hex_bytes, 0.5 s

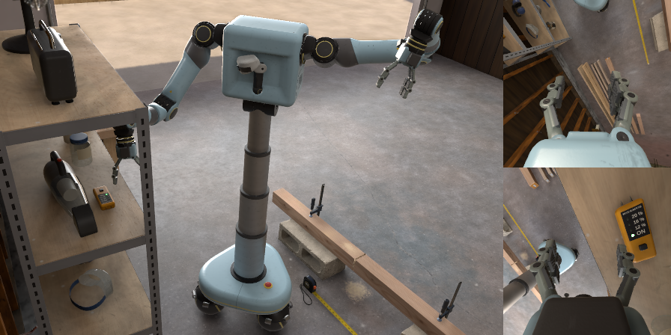R -385 996 1444, 13 95 -30, -99 9 -13, 93. L 486 575 1431, -30 95 -3, 95 30 1, 74. Camera 2093, 3 53 85, 100 -6 0

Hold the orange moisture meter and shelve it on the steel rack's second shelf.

731AC17368C5A8456127869B663C14ACA90978B55A
